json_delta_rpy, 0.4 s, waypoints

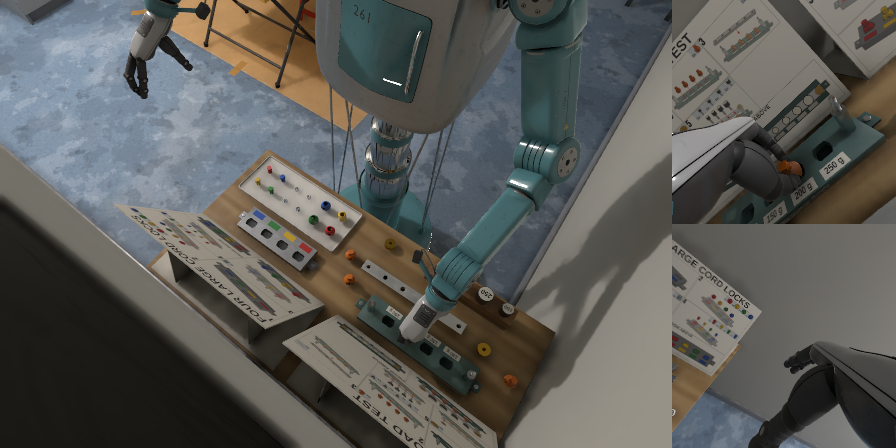R 397 -368 341, 0 0 -100, 99 -17 0, 96, tips 15 -12 123, 21 106 124, 4 106 125. L 455 351 39, 2 -1 -100, -100 -2 -2, 7, tips 15 -31 124, 15 -62 125, 7 -45 63. Base. Camera 717 363 974, -36 -30 -88, -61 79 -1

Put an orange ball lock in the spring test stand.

{"right": {"position": {"x": -0.1, "y": -0.4, "z": 0.0}, "rotation": {"roll": -0.1, "pitch": 0.1, "yaw": 0.4}}, "left": {"position": {"x": 0.0, "y": 0.0, "z": -6.0}, "grip": 0.00, "thumb": {"thumb_x": 0.1, "thumb_y": -7.6, "thumb_z": -2.0}, "index": {"index_x": 1.0, "index_y": 6.8, "index_z": -1.8}, "middle": {"middle_x": 0.0, "middle_y": 0.0, "middle_z": -0.1}}, "base": {"forward": -0.6, "left": 0.3, "turn_left": 0.0}}
